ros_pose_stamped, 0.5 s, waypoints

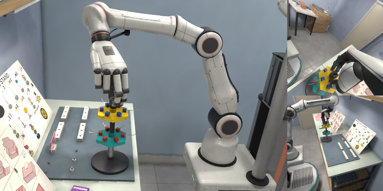R 530 137 281, -3 2 -100, -36 93 3, 38, tips 21 37 176, 34 96 178, 9 96 178, -14 57 94, -31 56 84. Base. Camera 543 1111 721, -11 -91 -40, -99 8 9
pose: {position: {x: 0.5299, y: 0.1372, z: 0.2813}, orientation: {x: 0.185, y: -0.983, z: -0.011, w: 0.013}}
gripper: {position: 0.0377}
thumb: {thumb_x: 0.0215, thumb_y: 0.0373, thumb_z: 0.1763}
index: {index_x: 0.0336, index_y: 0.0965, index_z: 0.1777}
middle: {middle_x: 0.0090, middle_y: 0.0962, middle_z: 0.1775}
ring: {ring_x: -0.0140, ring_y: 0.0569, ring_z: 0.0938}
little: {little_x: -0.0307, little_y: 0.0560, little_z: 0.0841}
base: {forward: 0.0000, left: 0.0000, turn_left: 0.000}

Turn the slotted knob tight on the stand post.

pose: {position: {x: 0.5300, y: 0.1373, z: 0.2815}, orientation: {x: 0.185, y: -0.983, z: -0.011, w: 0.013}}
gripper: {position: 0.0241}
thumb: {thumb_x: 0.0216, thumb_y: 0.0432, thumb_z: 0.1763}
index: {index_x: 0.0336, index_y: 0.0888, index_z: 0.1777}
middle: {middle_x: 0.0090, middle_y: 0.0882, middle_z: 0.1775}
ring: {ring_x: -0.0141, ring_y: 0.0574, ring_z: 0.0930}
little: {little_x: -0.0302, little_y: 0.0562, little_z: 0.0838}
base: {forward: 0.0000, left: 0.0001, turn_left: 0.000}
